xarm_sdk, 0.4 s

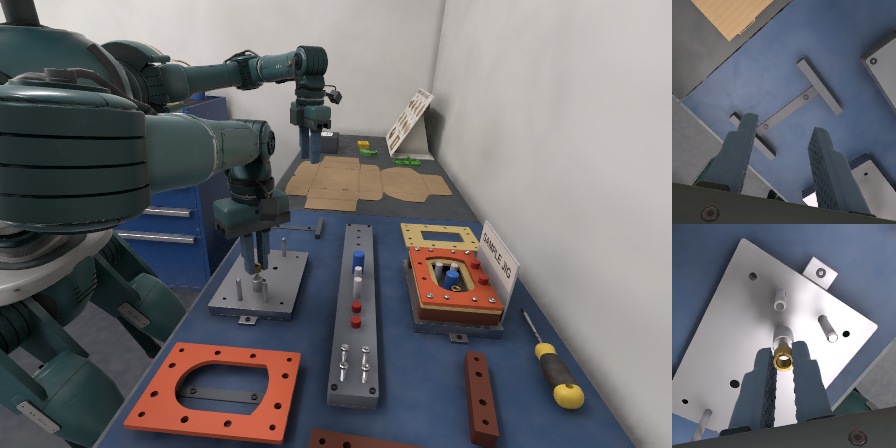R 363 -48 874, 0 -1 -100, -71 -70 1, 14. L 408 287 977, 0 0 -100, 61 -79 0, 40. Base. Camera 522 -551 1202, -5 90 -43, 100 7 4
right.set_servo_cartesian([363.3, -48.1, 874.5, 179.5, -0.4, -45.4])
right.set_gripper_position(106)
left.set_servo_cartesian([407.6, 286.7, 977.3, 179.9, 0.1, 37.6])
left.set_gripper_position(306)
base.move(0.0, 0.0, 0.0)

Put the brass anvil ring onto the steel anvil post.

right.set_servo_cartesian([362.8, -47.8, 869.0, 180.0, 0.0, -45.3])
right.set_gripper_position(1)
left.set_servo_cartesian([407.8, 286.6, 977.2, 179.9, 0.0, 37.6])
base.move(-0.2, 0.0, 0.0)
